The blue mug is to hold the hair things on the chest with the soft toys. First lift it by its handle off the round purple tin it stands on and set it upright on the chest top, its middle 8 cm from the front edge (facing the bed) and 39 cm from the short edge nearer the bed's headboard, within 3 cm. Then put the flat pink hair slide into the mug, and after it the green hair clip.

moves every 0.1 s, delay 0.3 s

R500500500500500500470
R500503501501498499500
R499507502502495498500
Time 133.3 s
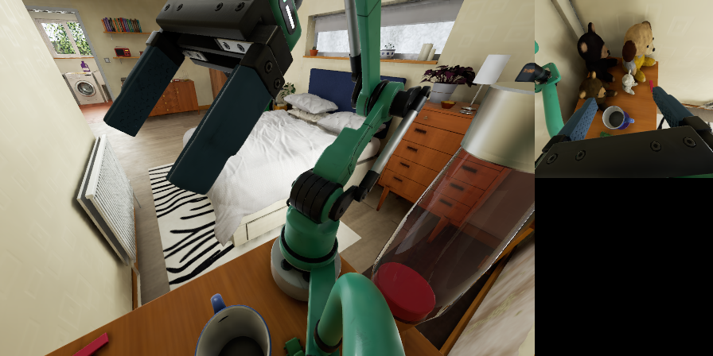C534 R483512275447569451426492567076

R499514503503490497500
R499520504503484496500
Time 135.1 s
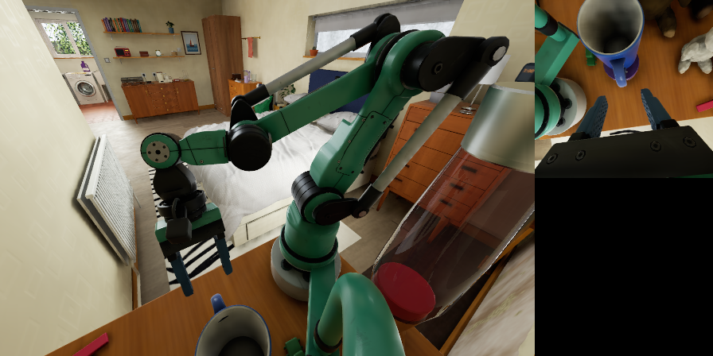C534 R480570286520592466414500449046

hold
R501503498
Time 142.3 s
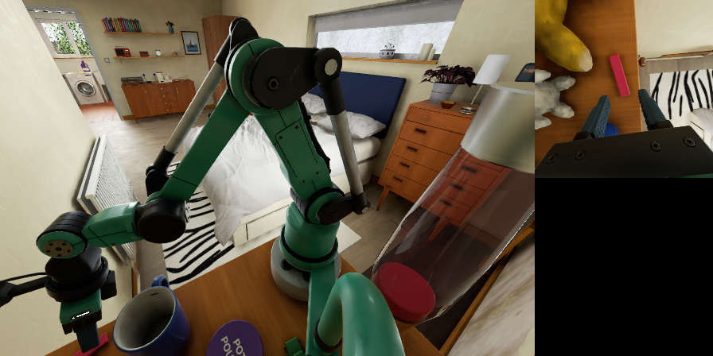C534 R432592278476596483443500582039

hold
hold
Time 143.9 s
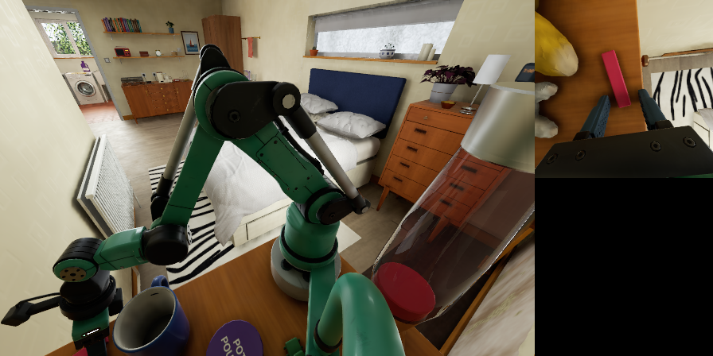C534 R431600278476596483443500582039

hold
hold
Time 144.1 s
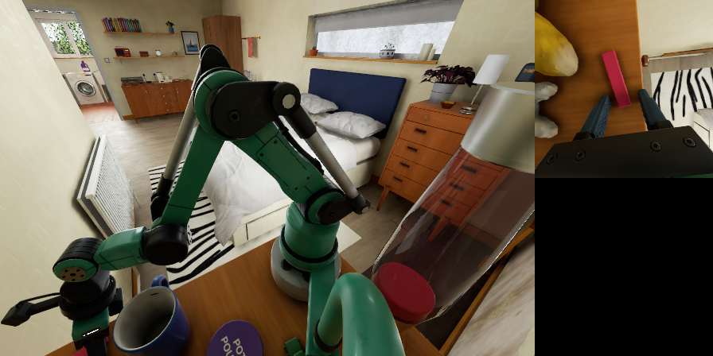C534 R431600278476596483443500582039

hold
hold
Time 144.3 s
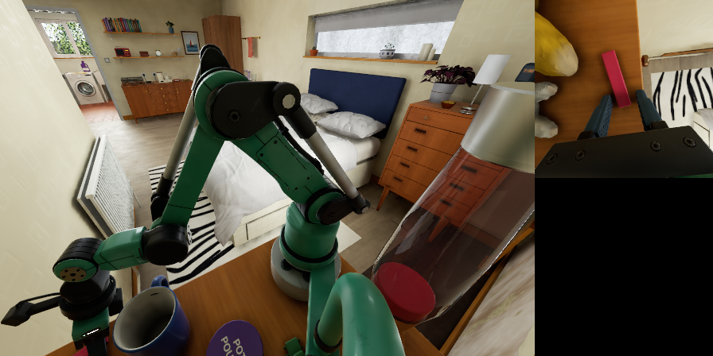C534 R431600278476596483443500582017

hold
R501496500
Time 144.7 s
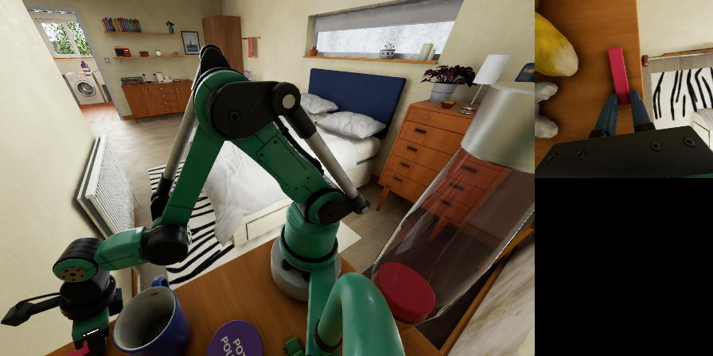C534 R431600278476596483443500582017

R504471502500499500500
R506460502500497499500
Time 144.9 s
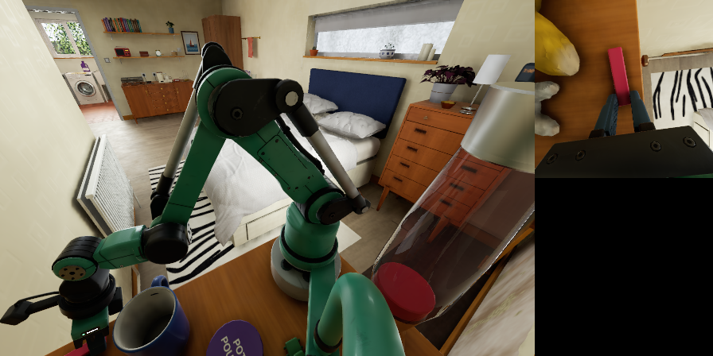C534 R432598278476596483443500582017

R509454502500495498500
R515455502500492497500
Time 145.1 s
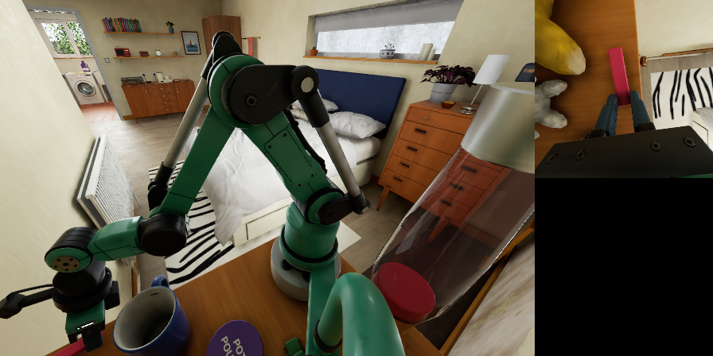C534 R433590278477596483442500581017

R521462503500487495500
R530472504500481493500
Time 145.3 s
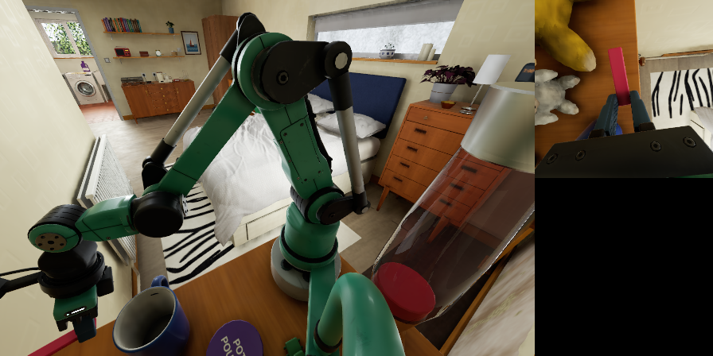C534 R434581279478596482439501579017

R537483505501477492500
R543490507502473491500
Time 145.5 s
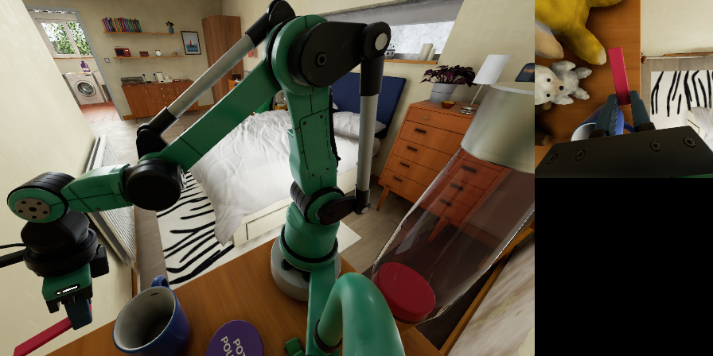C534 R439572279484597480432504573017

R546494508503471490500
R546497509504471490500
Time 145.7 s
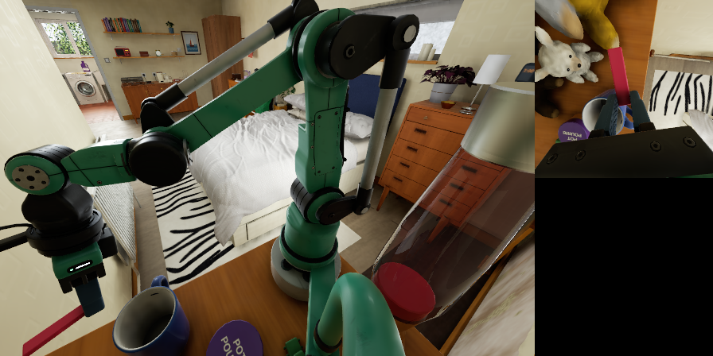C534 R447568280493597479421507561017

R547500509505470490500
R547505510506469490500
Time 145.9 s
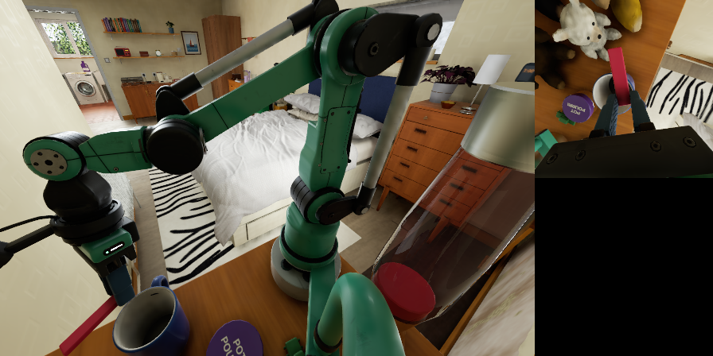C534 R457567282504598480410512543017

R545512510507470491500
R546519511508469493500
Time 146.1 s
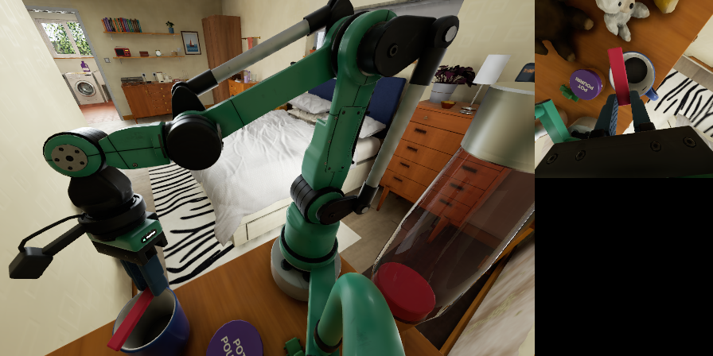C534 R468567284515598486404518522017

R545523511509469494500
R543526511509470494500
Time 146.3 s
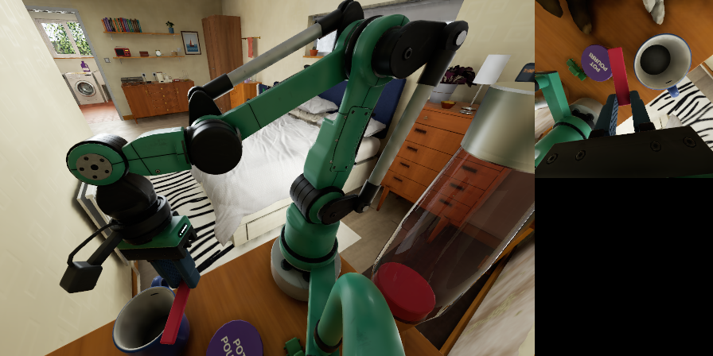C534 R480570286525597498403525496017

R540526510509472495500
R533523507507477497500
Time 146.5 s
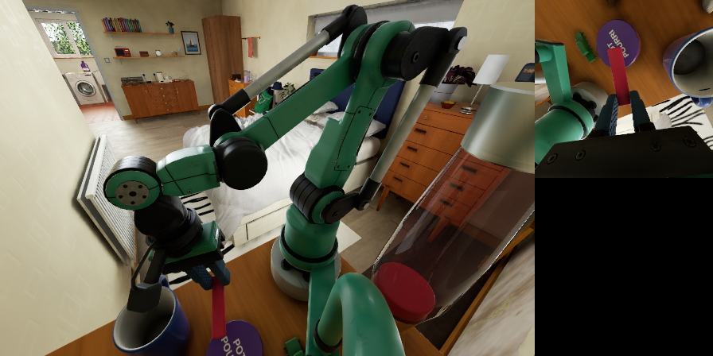C534 R488574288527596508406528480017

R524519504505484498500
R516514502503491499500
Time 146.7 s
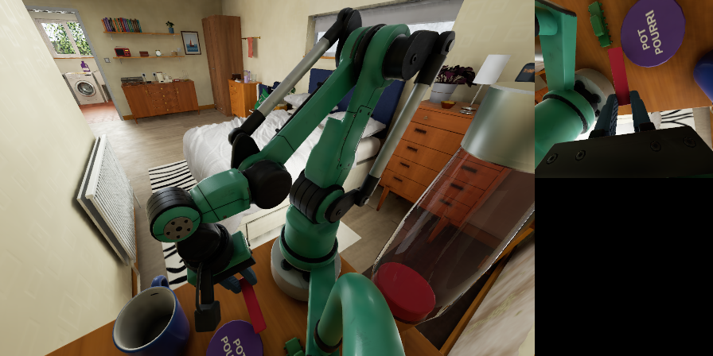C534 R497580290528594520414534462017

R508508500501496499500
R503503500
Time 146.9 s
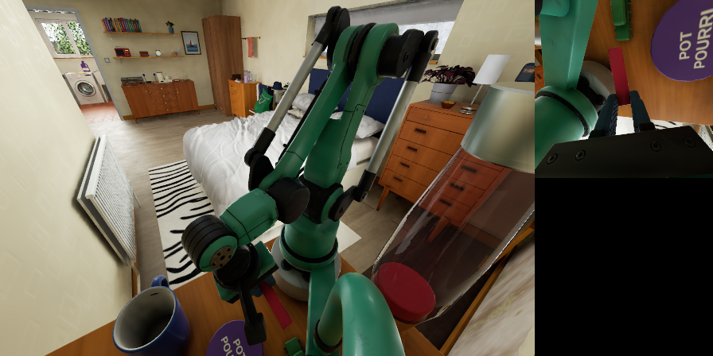C534 R502584291526592528420537453017

R501501500500499500500
hold
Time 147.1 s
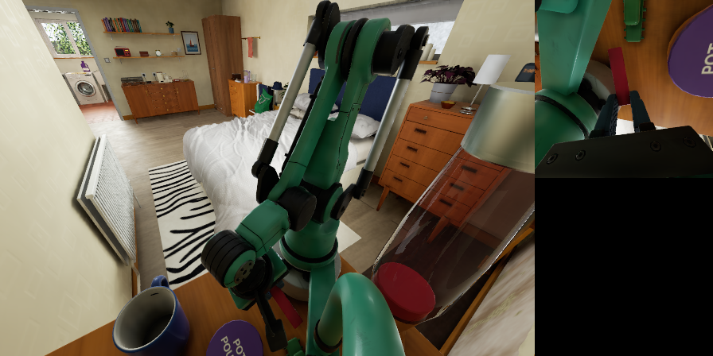C534 R504587291526592529422538451017

hold
R500502499
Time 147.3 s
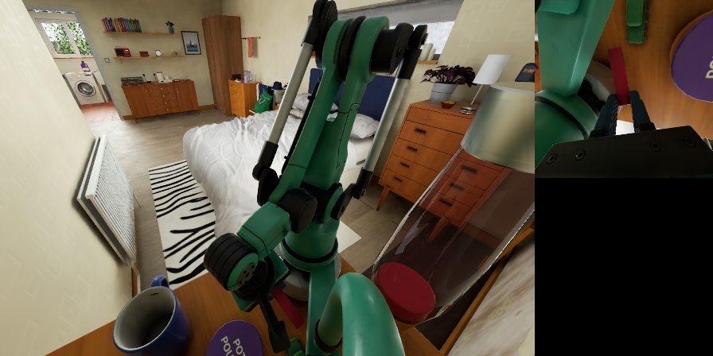C534 R504587291526592529422538450017

R501504499
R503506498
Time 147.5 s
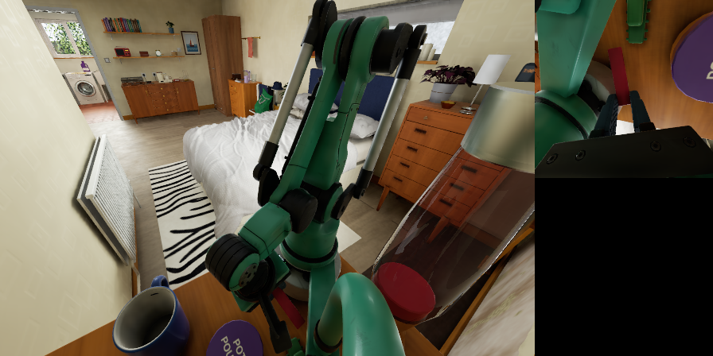C534 R504587291526592530422538450017

R504508497
R504509497500499500500
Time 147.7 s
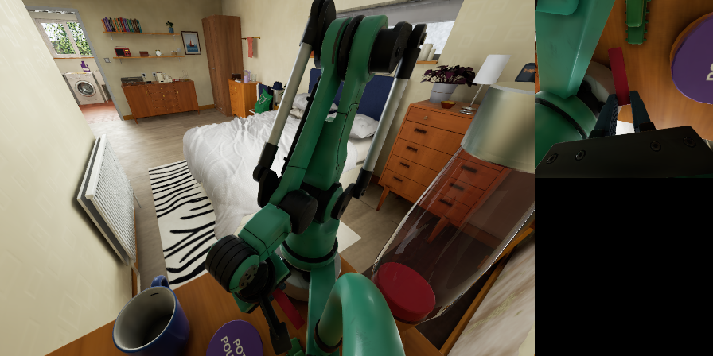C534 R505588291525592530422538450017

R504510497
R503507498
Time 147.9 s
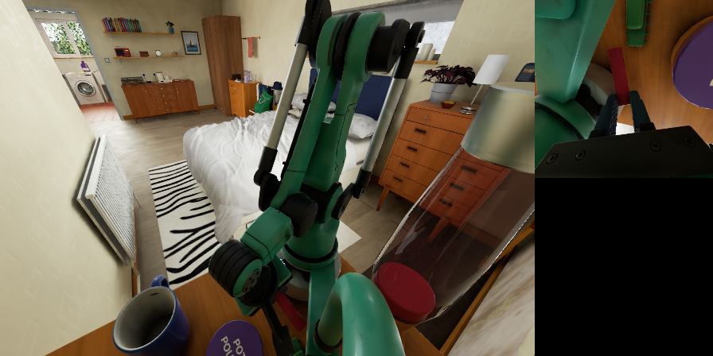C534 R505589290525592530422538450017

R502504499
R501502499500502500500
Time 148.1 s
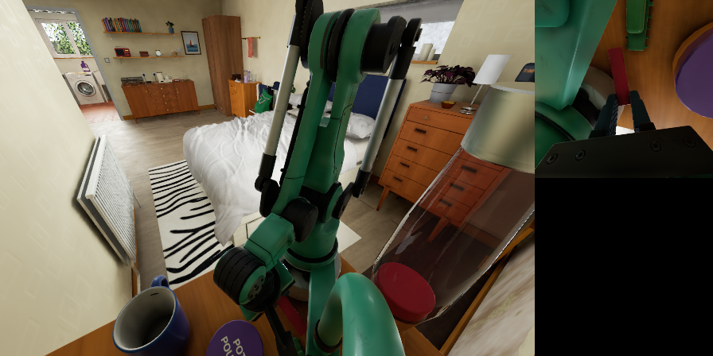C534 R506591290525592530422538449017

R501501498500505500500
R501500496500511500500
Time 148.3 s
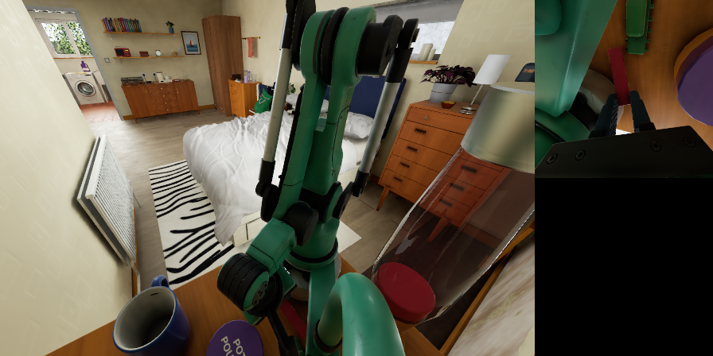C534 R507592289525592530422538449017

R502500495500515500500
R503500494501518500500
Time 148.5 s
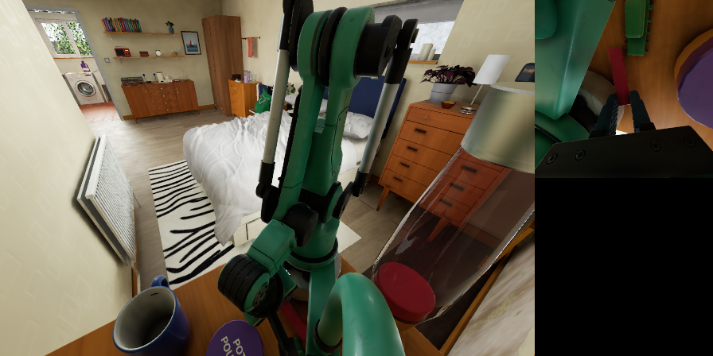C534 R507593289526592529421538452017

R503500492501521500500
R503500491500522500500
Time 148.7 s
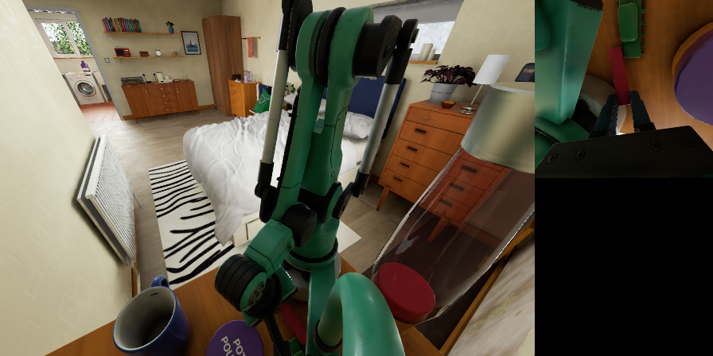C534 R507593288529592526416538462017

R503500491499523500500
R502500489499523501500
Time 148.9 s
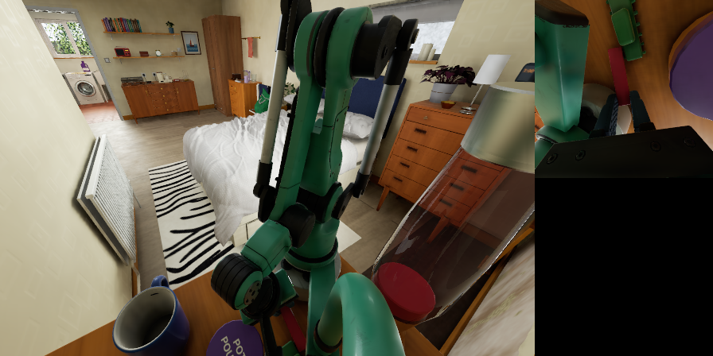C534 R508593286533592522411538476017

R501500488499522501500
R501500488499520501500
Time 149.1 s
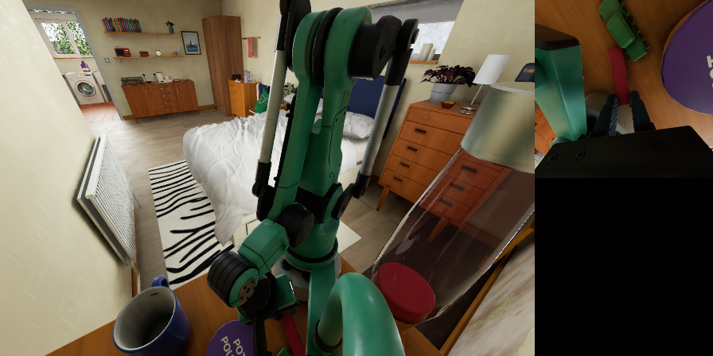C534 R509593284536592515408538491017

R500501490499517501500
R500501492499513501500
